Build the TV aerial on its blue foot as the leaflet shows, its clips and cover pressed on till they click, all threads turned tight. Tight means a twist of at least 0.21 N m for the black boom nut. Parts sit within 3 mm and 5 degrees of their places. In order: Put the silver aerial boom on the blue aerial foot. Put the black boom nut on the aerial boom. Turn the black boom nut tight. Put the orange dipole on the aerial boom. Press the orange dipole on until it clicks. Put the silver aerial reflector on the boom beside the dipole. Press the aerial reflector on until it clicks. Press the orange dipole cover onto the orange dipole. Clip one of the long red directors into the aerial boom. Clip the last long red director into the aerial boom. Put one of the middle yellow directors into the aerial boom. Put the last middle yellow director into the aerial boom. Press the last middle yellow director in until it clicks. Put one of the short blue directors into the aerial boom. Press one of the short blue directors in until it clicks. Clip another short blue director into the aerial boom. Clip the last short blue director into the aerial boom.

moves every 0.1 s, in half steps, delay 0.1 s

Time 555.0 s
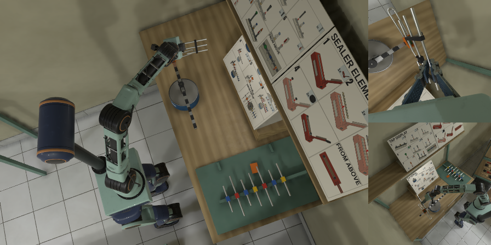C571 R455864476508580559487442580006e408790360

R444528557502488500500
R453530547502490500500
R461532540502492500500
R466536530502494500500
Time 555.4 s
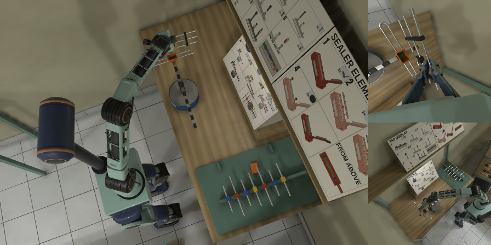C571 R444870487503580560481442579006e407795367

R475538522500496500500
R485536513500498500500
R492532507
R496518502
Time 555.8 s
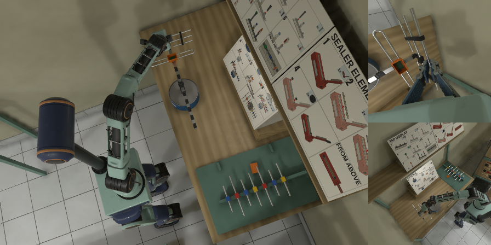C571 R439879492501580560479441578006e407798370

hold
hold
hold
R502510498
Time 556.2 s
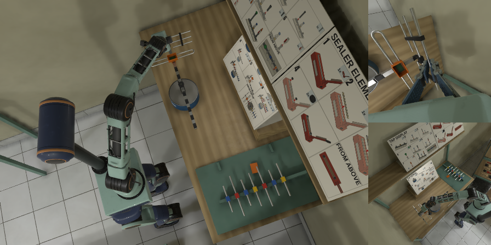C571 R439880492501580560479441578006e407798371

R504522496502500500500
R504530496
R504528498
R500522500
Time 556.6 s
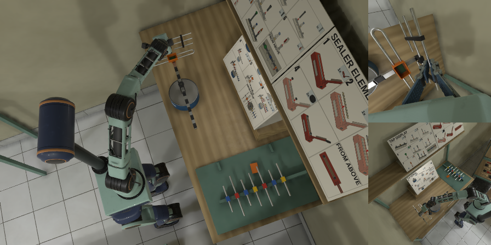C571 R440886491501579561479440578006e409799371

R500518500
hold
hold
R500502500500500500523
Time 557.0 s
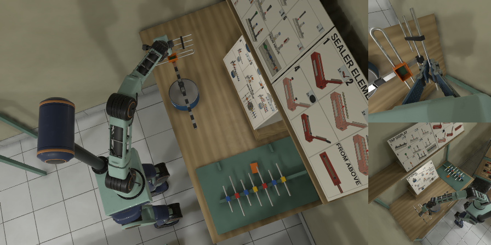C571 R440888491501579561479440578006e409799372

hold
hold
hold
hold
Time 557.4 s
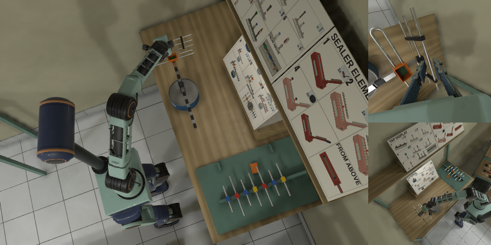C571 R440888491501579561479440578030e410799372

hold
R500500500498500500500
R498500500494500498500
R496500500490500493500
R492498501483502489500
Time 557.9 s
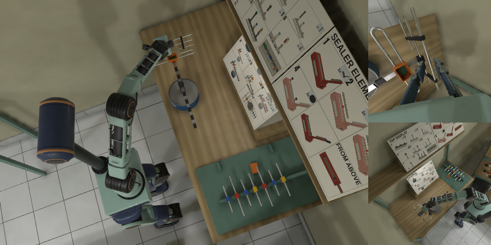C571 R439888491502581559478443579030e407800373

R490498501477504485500
R488498501473504480500
R488496499469504478500
R490496499469504480500
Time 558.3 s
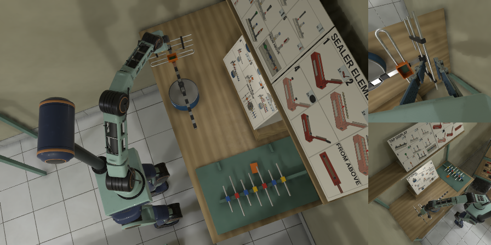C571 R437887491514589544474461588030e397806381

R490496501471504480500
R490496501471504480500
R488496501471504480500
R492498500473504482500
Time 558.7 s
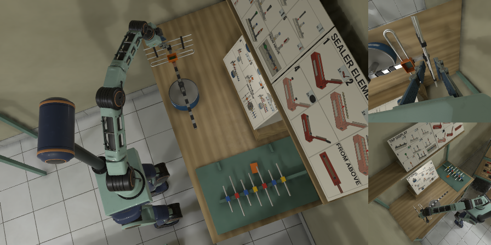C571 R435886491528593523472485595030e393819391

R494502500479502485500
R502516502489500491500
R510530503494500496500
R518538503
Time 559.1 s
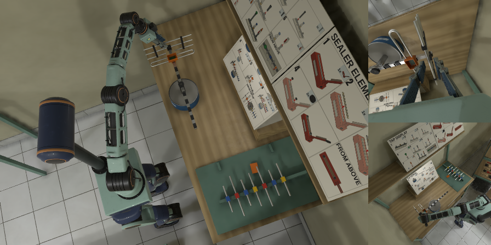C571 R434888491537592511472500596030e394831398

R518538505
R516536505
R512528505
R508518502
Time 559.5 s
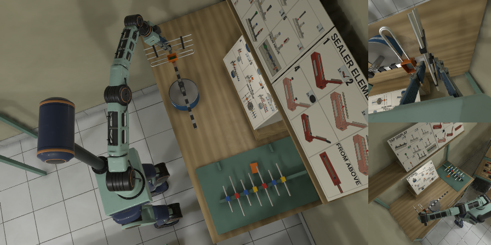C571 R438896492537592510473501596030e395834399

hold
hold
hold
R502502502
R504506504
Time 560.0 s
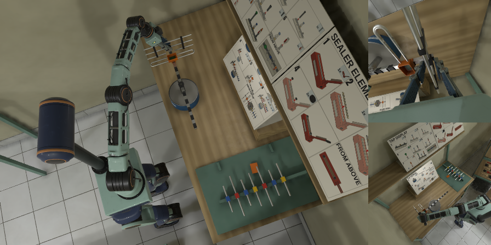C571 R438897492537592510473501596030e395835399

hold
hold
hold
R496494500500502500500
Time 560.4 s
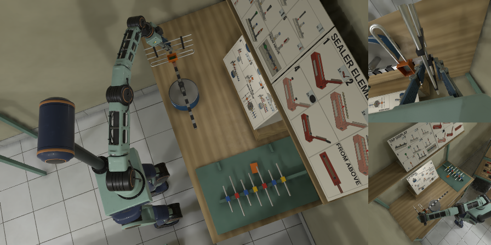C571 R439898493537592510473501596030e396836399

R492492500
R494492498
R498496498
hold
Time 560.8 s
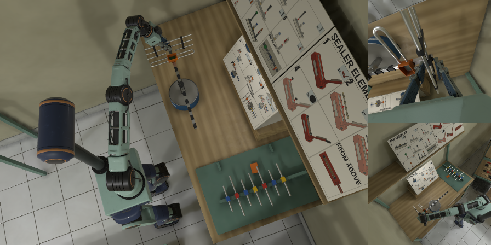C571 R438897493538592510473501596030e395835399

hold
R500500500500500500471
R500500500
hold
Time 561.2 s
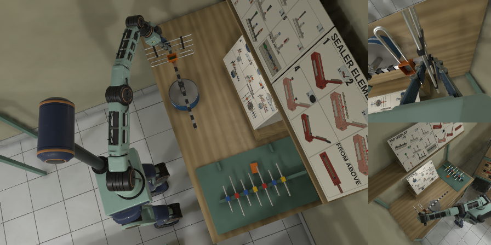C571 R438897493538592510473501596018e396835399

hold
hold
hold
R500504500
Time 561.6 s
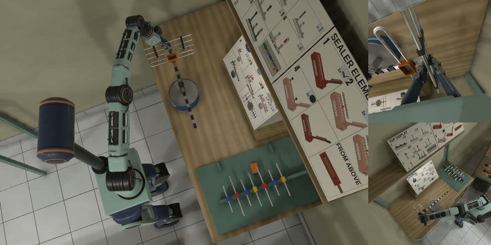C571 R438897493538592510473501596017e396835399

R500512500502500498500
R500518500
R500526502
R500528502
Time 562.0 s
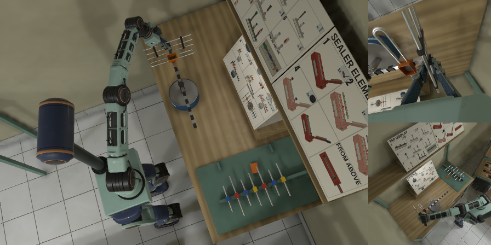C571 R438897493539591512473499596017e394833398

R500528502
R500520500
R500510500
R500502500
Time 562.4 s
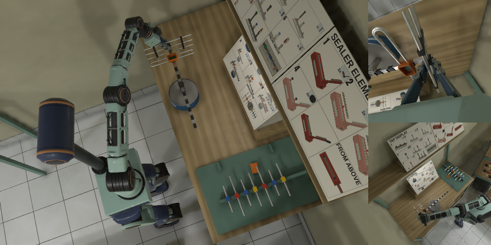C571 R438897493539592511473499596017e394833398

R500498500
hold
R500496500
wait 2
R500496500500502500532
hold
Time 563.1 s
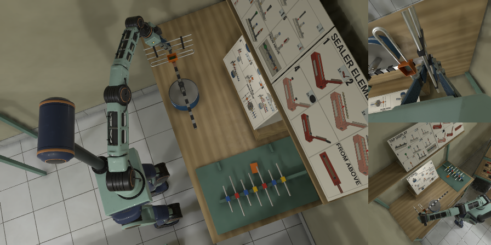C571 R438897493538592511473500596017e394834399

hold
hold
hold
R500502500
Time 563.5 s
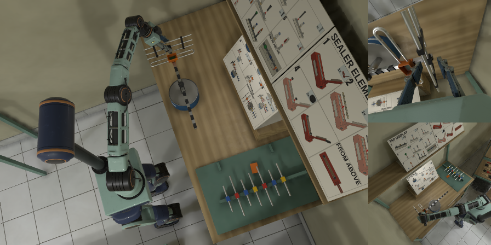C571 R438897493538592511474500597049e395834399

R496492500
R488476497
R480454495
R475436490500500502500
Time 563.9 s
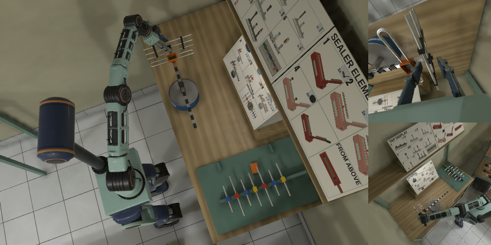C571 R435892492538592510474500597049e394832398

R475434488
R483450485
R499470478
R514482463500502502500
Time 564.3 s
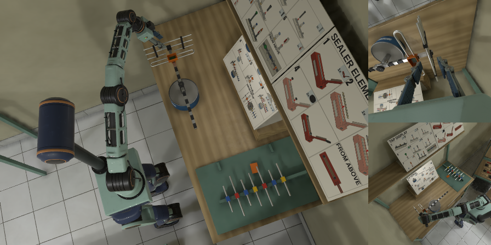C571 R432881489538592511474500597049e392826395

R530488442500508502500e481428457
R545494425500514504500e487426451
R555502415502520506500e497430450
R562506412502522506500
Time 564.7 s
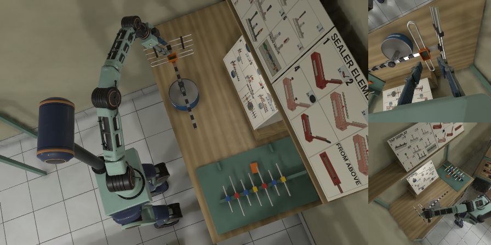C571 R441879474536593508483498599049e389810384

R562512408501524508500
R562512412502526508500
R564514412500528506500
R566516410500530506500
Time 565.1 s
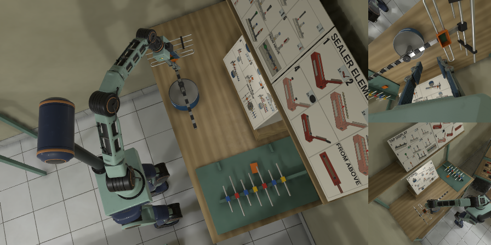C571 R455882455532595503503496600049e393800375

R564518412500532506500
R564518412500532506500
R566520412500534506500
R566520412500534506500
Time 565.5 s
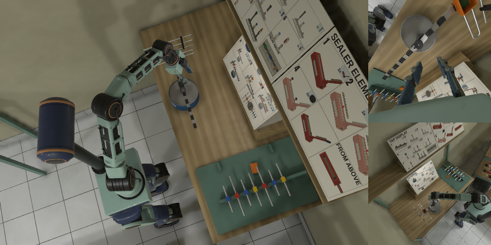C571 R470886435527596496527496596049e398796370

R565520414500534506500
R566520412498536504500e526504500
R563522414498536504500e526510504
R563524416498534504500e532510504
